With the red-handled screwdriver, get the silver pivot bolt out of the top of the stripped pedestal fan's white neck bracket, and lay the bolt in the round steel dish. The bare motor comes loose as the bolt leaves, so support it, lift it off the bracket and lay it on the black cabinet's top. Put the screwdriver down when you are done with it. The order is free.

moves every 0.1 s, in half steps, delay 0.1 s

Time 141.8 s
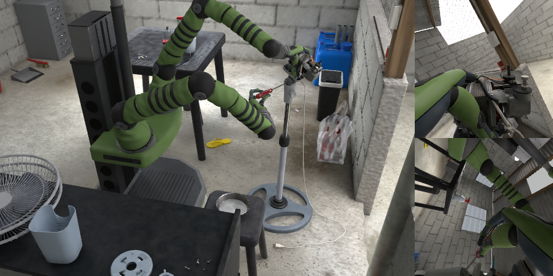C534 R559717652553493585426448542009t507534646i522548641m506568643e489665568 L603693676538588529437547439083t515508644i523405643m506414643e488624696

R484502514598502585500
R483500516598500583500t504525496i500500499
R483496516596500584500
R485492516596500584500
R486488514596502584500
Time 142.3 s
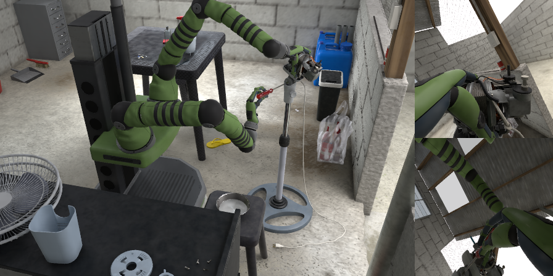C534 R557716655565474571478404484010t507534646i522548640m506568643e495689562 L603693676538588529437547439083t515508644i523405643m506414643e488624696

R486486514596502584500
R488482510594502584500
R491480509592500582500e500602490
R491482505578500569500e492616487
R493486503560500552500e491606492
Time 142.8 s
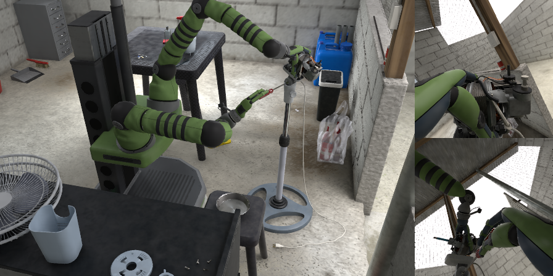C534 R556713656583478552531441425010t507534646i522548640m506568643e496710559 L603693676538588529437547439083t515508644i523405643m506414643e488624696

R498490502536500530500e492574497
R501492504
R503496507
R503498507 Lt501468502m500519495
Ri500501501
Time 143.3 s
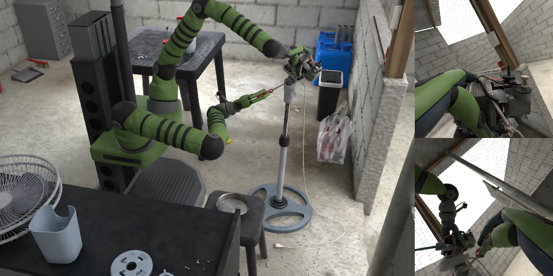C534 R557713656585481548538458417010t507534646i522548640m506568643e495720559 L603693676538588529437547439083t515508644i523405643m506414643e488624696

hold
hold
R500496500498502500500
R502496498
R504496501
R504498501500502498500
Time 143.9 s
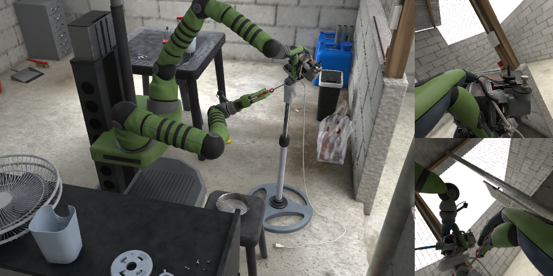C534 R558712656586481548537457417010t507534646i522549641m506568643e495719559 L603693676538588529437547439083t515508644i523405643m506414643e488624696

R502498502
R500498502
hold
hold
R498498502
R497500504
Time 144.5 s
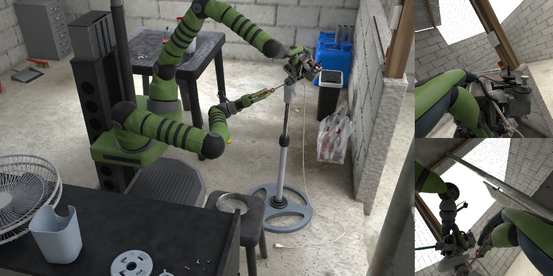C534 R559712657586481547536457417010t507534646i522549641m506568643e496720560 L603693676538588529437547439083t515508644i523405643m506414643e488624696

hold
hold
hold
R498498502498500502500
R500498502
R501498504498500500500
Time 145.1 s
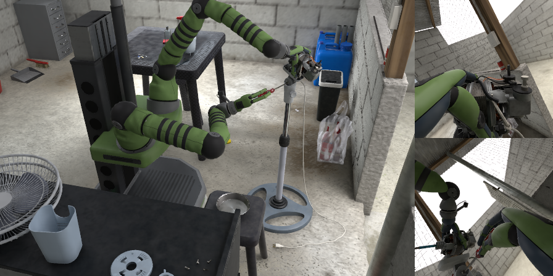C534 R559713657586482547536457417010t507534646i522549641m506568643e496719561 L603693676538588529437547439083t515508644i523405643m506414643e488624696

R501498504
R503498507
R505498507
hold
hold
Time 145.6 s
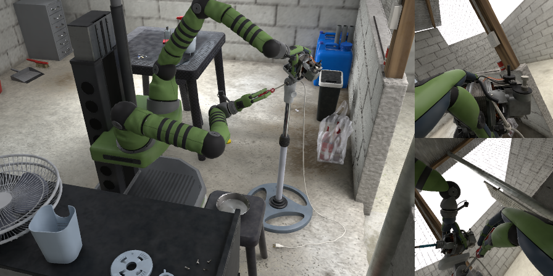C534 R559713658586481547536457417010t507534646i522549641m506569643e496719561 L603693676538588529437548439083t514508644i523405643m506414643e488624696

hold
R498498500
R492496497
R493496495
R494494497
R498494500
R500494502
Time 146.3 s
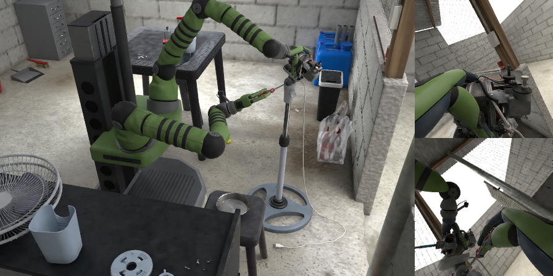C534 R558713657586481547536456417010t507534646i522549641m506568644e496719561 L603693676538588529437547439083t514508644i523405643m506414643e488624696

hold
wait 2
R500498502
R501498504
R503498505
R503498505t502525496
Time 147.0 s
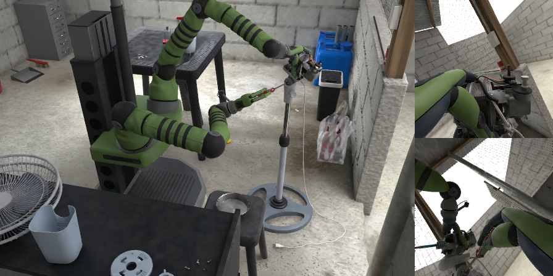C534 R559712658586481547536456417010t507534646i522549641m506568644e496719561 L603693676538588529437547439083t514508644i523405643m506414643e488624696

Lt503468502
hold
hold
R503498505
R505498507
R507498507496500497500
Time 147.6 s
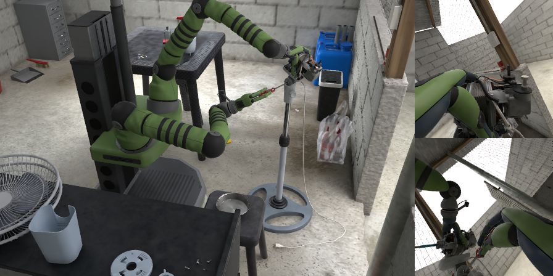C534 R559712658586481547536457417010t507534646i522549641m506569643e496719562 L603693676538588529437548439083t515508644i523405643m506414643e488624696

R505500507489500490500
R503502505479500480500
R501506504468500473500
R504508503456500460500
R506510501443500450500
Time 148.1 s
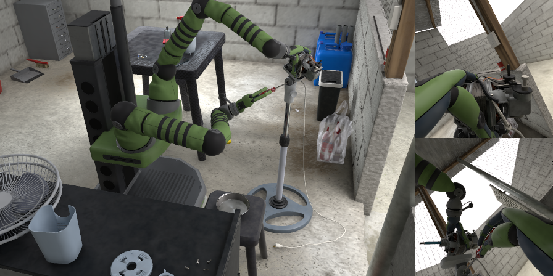C534 R560713659584478549529442424010t507534646i522549641m506569643e497714562 L603693676538588529437548439083t515508644i523405643m506414643e488624696

R509512497427498436500
R511514496415498425500
R513514492406498418500
R513510492404500416500
R516506490405500414500
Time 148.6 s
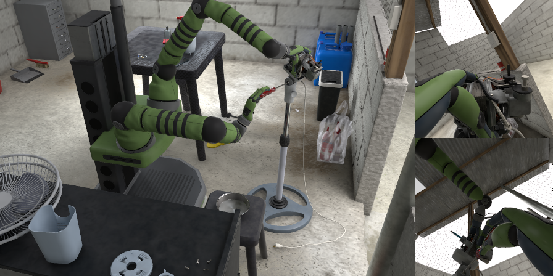C534 R560716658572471563494407464010t507534646i522549641m506569643e497700562 L603693676539588529437548439083t515508644i523405643m506414643e488624696

R516502488405498414500
R516498488404498416500
R516492488402500415500
R516488488404500416500
R516484490403500413500
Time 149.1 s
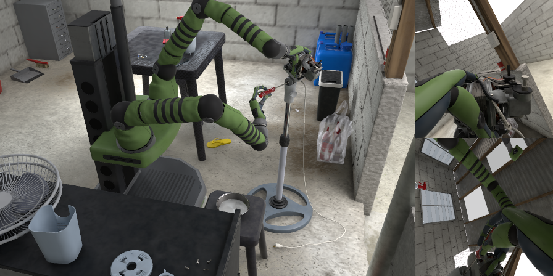C534 R562718656554485583432434532010t507534646i522549641m506569643e492672567 L603693676538588529437548439083t515508644i523405643m506414643e488624696

R513482492404500416500
R511478496404500416500
R509474497404500416500
R506474499402500415500
R504472503403500413500
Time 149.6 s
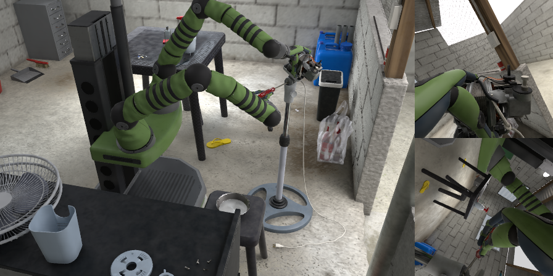C534 R564716654553511584416519550010t507534646i522549641m506569644e479644578 L603693676538588529436548439083t515508644i524405643m506414643e488624696

R501474506403500413500
R498474510404500416500
R494476511406500418500
R494478513417500426500t504525496i500499500
R494482513427500436500e431452578
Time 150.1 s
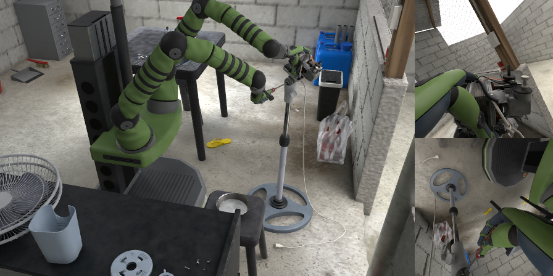C534 R565713653567529569453588509010t507534646i522549641m506569644e458623593 L603693676538588529436548439083t515508644i523405643m506414643e488624696

R494486513438502445500
R494490513443502450500
R493490515449502453500
R493492515452500456500
R493494515454500456500
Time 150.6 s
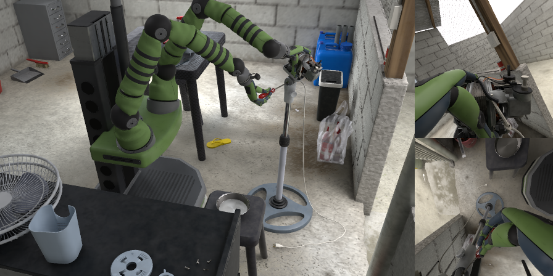C534 R564711654578528556490594468009t507534646i522548641m506569644e445617614 L603693676538588529436548439083t515508644i523405643m506414643e488625696

R493496515451500454500
R493496515444502446500e438544695
R493494515437502441500e441568701
R493496515430502434500e450592697
R493500515422500429500e471612680
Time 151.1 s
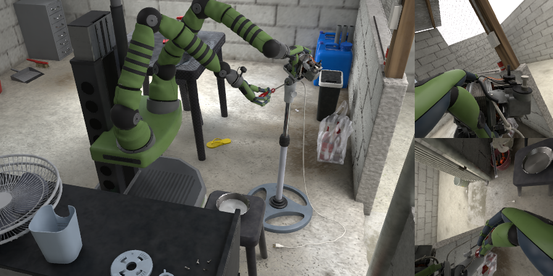C534 R562710656587518547521571433009t508534646i522548641m506569644e433626652 L603693676538588529437548439083t515508644i523405643m506414643e488625696

R492502515430500434500e486614650
R492502511444500446500e496604615
R494500509462502461500e499586583
R497500506474500473500e501568559
R494500501484500483500
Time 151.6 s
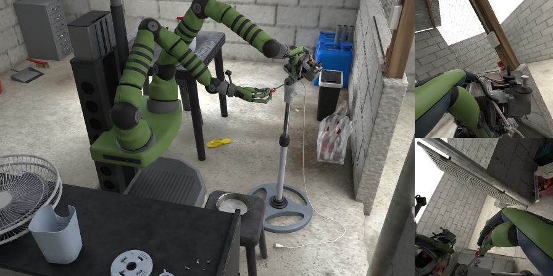C534 R561710657591502542541523412009t508534646i522548641m506569644e430646676 L603693676538588529436548439083t515508644i523405643m506414643e488625696

R487498492
R482498487
R481496483
R482498485
hold
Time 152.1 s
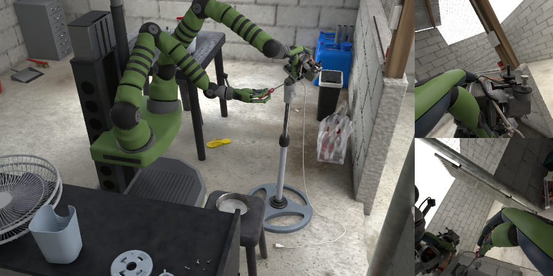C534 R558710655591499542542517411009t508534646i522548641m506569644e429647677 L603693676538588529437547439083t515508644i523406643m506414643e488625696

hold
hold
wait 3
R499498496
hold
hold
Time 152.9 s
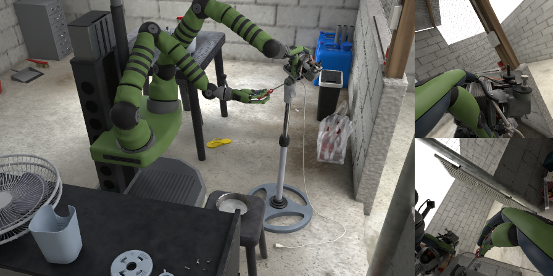C534 R558710655591499542542517411009t508534646i522548641m506569644e429647677 L603693676538588529437547439083t515508644i523405643m506414643e488625696

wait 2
Re513486484
R496498499e526466462
Re538452441
Re543448432
Re546452428
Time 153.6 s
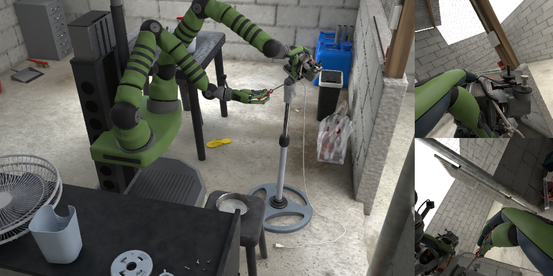C534 R558710655591499542542517411009t508534646i522548641m506569644e432642672 L603693676538588529437547439083t515508644i523405643m506414643e488625696

Re548456427
Re549462425
Re549466425
Re549472425
Re549476425
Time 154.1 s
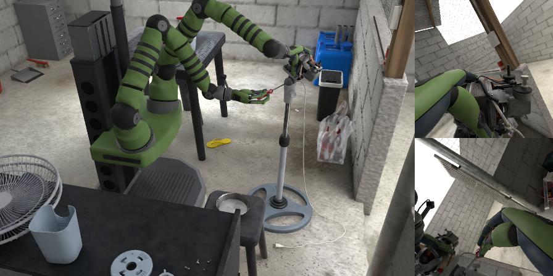C534 R557710655591499542541517411009t508534646i522548641m506569644e444631653 L603693676538588529437547439083t515508644i523405643m506414643e488624696

R496496497e544482430
R489496492e523488455
R479498482e503492482
R463502466500500500500e491492494 Lt501468502
R449510449498504500500
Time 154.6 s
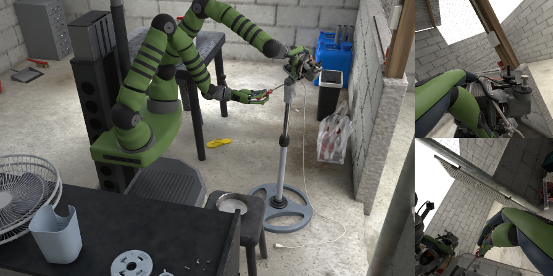C534 R556710653591499542541517411009t508534646i522548641m506569644e449628644 L603693676538588529437547439083t515508644i523405643m506414643e488625696

R439528427498514500500
R435550412496522499500
R433566402496530501500
R434574396494534501500
R432578396494536501500t502525496
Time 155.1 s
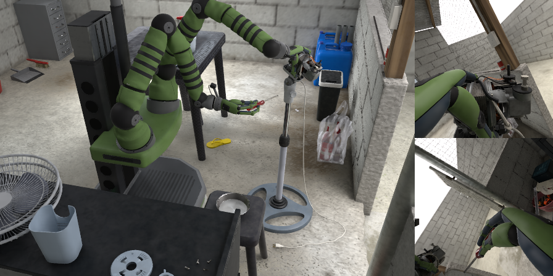C534 R543720635596500529529515405009t508534646i522548641m506569644e451632647 L603693676538588529437547439083t515508644i523405643m506414643e488624696

R432580394494536501500
R432580394494536501500
R434578394494536501500
R434578394494536501500
R434578394494536501500
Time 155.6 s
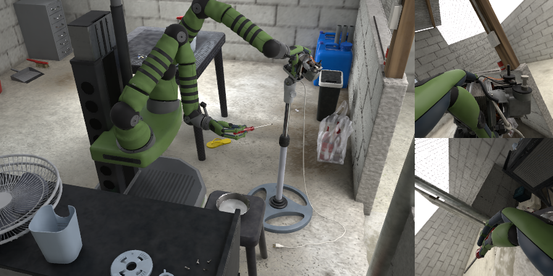C534 R529737610600502503503510401009t507534646i522548641m506568644e464648656 L603693676538588529437547439083t515508644i523406643m506414643e488624696

R434580394494534501500
R436580394494536501500
R436580394494536501500
R438580395494536501500
R436580394494536501500
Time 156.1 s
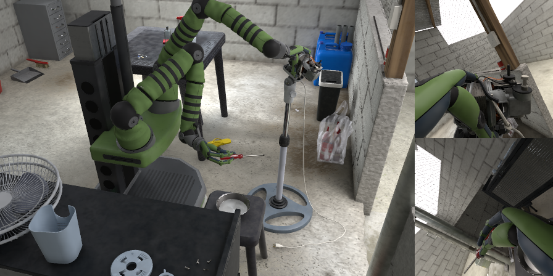C534 R516754588598502479479506402009t507534646i522548641m506568644e478667657 L603693676538588529437547439083t515508644i523406643m506414643e488624696

R438580395494536501500
R436580394494536501500
R440580397494534501500
R446582408496530501500
R455584426496524501500
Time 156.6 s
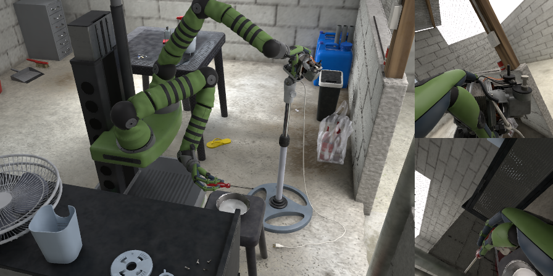C534 R501773561588501452452500412009t507534646i522548641m506568644e494697646 L603693676538588529437547439083t515508644i523406643m506414643e488624696

R470588449498518502500e530594442 Le498500500
R481590469e522588449
R490584484e512578463
R495572495500502500500e500570486
R498552500e497550495
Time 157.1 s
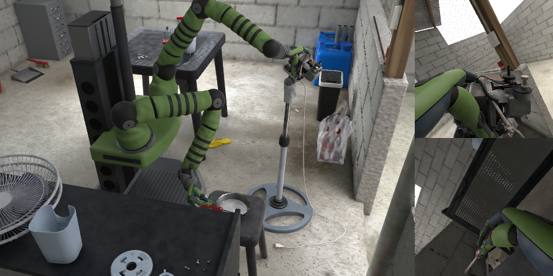C534 R495793552582500443443498418009t507534646i522548641m506568644e498717637 L603693676538588529437547439083t515508644i523406643m506414643e488624696

R500534500e499530496
R498516500
hold
Lt500468502i500514502
hold
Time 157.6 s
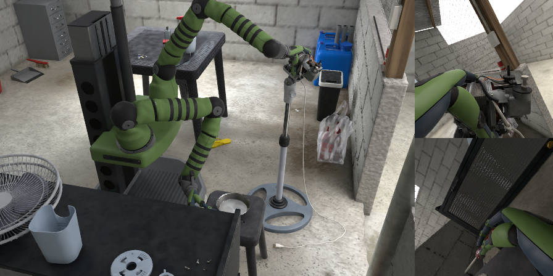C534 R495799552582500443443498418009t507534646i522548641m506568644e498721636 L603693676538588529437547439083t515508644i523405643m506414643e488625696

hold
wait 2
R500498500
R502500502t504525497i500499499
hold
hold
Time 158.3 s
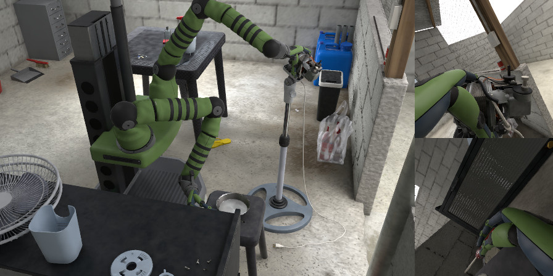C534 R496799552582500443443498418009t507534646i522548640m506568644e498721636 L603693676538588529437547439083t514508643i524405643m506414643e488625696

R498498500 Lt502468501
hold
hold
R498502500
R498508500
